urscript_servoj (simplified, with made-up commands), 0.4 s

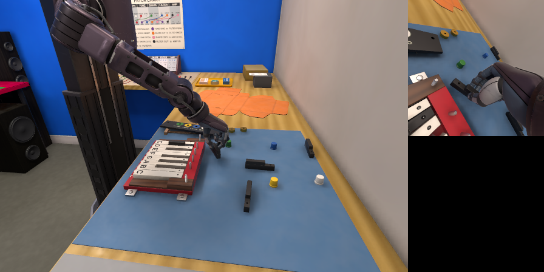R joints 82 44 -119 75 102 -18 -13, 573 -203 43, 0 -1 -100, 80 61 0, 7, tips 12 29 104, 20 48 106, 5 48 105, -8 34 53, -17 33 48. Torso joints 711. Base. Camera 772 -749 374, -35 82 -46, 92 39 -2
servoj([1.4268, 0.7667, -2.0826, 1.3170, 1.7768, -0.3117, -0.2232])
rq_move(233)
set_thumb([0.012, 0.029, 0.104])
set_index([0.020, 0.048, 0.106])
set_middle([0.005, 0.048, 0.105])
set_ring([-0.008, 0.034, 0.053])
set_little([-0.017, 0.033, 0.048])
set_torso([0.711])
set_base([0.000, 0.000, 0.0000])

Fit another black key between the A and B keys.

servoj([1.5553, 0.9317, -2.0438, 1.6361, 1.0205, -0.5466, 0.7859])
rq_move(255)
set_thumb([0.014, 0.043, 0.099])
set_index([0.018, 0.039, 0.103])
set_middle([0.004, 0.042, 0.102])
set_ring([-0.008, 0.034, 0.050])
set_little([-0.017, 0.033, 0.046])
set_torso([0.710])
